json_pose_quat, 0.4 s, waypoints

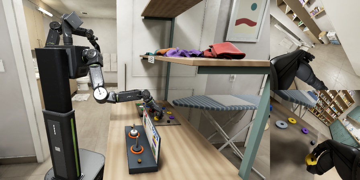R 87 -699 48, 0 0 -100, 15 -99 0, 29, tips 13 15 105, 20 58 106, 5 56 106, -8 34 52, -17 34 47. L 474 32 492, 0 0 -100, -100 0 0, 81, tips 13 10 103, 18 -89 104, 3 -90 105, -11 -90 102, -24 -88 86. Base. Camera -781 -802 493, 92 29 -27, 31 -95 2
{"right": {"position": [0.087, -0.699, 0.048], "rotation": [0.001, 0.997, 0.075, 0.000], "gripper": 0.029, "thumb": [0.013, 0.015, 0.105], "index": [0.020, 0.058, 0.106], "middle": [0.005, 0.056, 0.106], "ring": [-0.008, 0.034, 0.052], "little": [-0.017, 0.034, 0.047]}, "left": {"position": [0.474, 0.032, 0.492], "rotation": [0.000, -0.708, 0.707, 0.002], "gripper": 0.081, "thumb": [0.013, 0.010, 0.103], "index": [0.018, -0.089, 0.104], "middle": [0.003, -0.090, 0.105], "ring": [-0.011, -0.090, 0.102], "little": [-0.024, -0.088, 0.086]}, "base": [0.000, 0.000, 0.000]}

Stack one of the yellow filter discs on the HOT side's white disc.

{"right": {"position": [0.043, -0.694, 0.140], "rotation": [0.001, 0.993, 0.114, 0.000], "gripper": 0.014, "thumb": [0.014, 0.038, 0.099], "index": [0.019, 0.047, 0.103], "middle": [0.005, 0.044, 0.101], "ring": [-0.008, 0.034, 0.049], "little": [-0.018, 0.034, 0.044]}, "left": {"position": [0.473, 0.032, 0.492]}}
